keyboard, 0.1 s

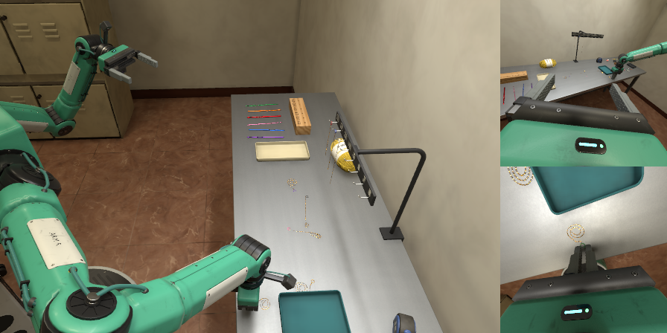R 3 851 439, 1 100 1, -8 1 -100, 9. L -336 510 1018, 86 17 -48, -49 1 -87, 110. Camera 865, 0 66 75, 100 0 0

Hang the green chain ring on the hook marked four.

R> d5 r11 w3 l2 x1
